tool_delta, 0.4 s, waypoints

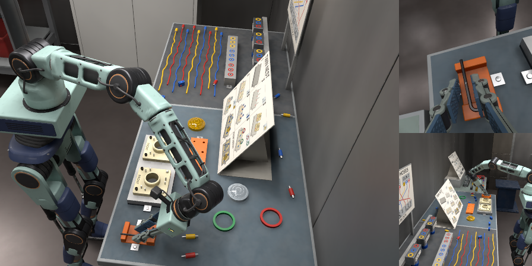R -130 957 552, -65 76 6, 10 0 100, 22. Base. Camera 1001, 3 70 71, 100 -4 0

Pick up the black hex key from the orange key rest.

R500500515500500500500 B500500500
